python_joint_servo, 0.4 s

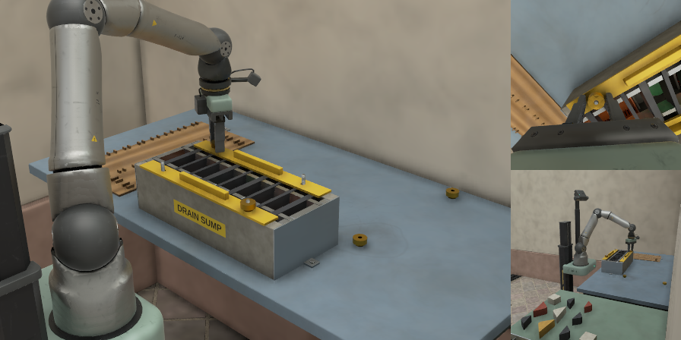R joints 120 -26 129 101 22 65 -150, 495 176 124, -1 0 -100, -47 -88 0, 37. Torso joints 397. Base. Camera -528 -1011 777, 63 65 -42, 72 -70 -2
arm.servo_j([2.089, -0.452, 2.252, 1.756, 0.390, 1.126, -2.614])
arm.gripper.move(0.037)
torso.move(0.397)
base.move(0.000, 0.000, 0.000)

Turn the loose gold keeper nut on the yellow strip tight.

arm.servo_j([2.099, -0.448, 2.267, 1.755, 0.380, 1.124, -2.693])
arm.gripper.move(0.000)
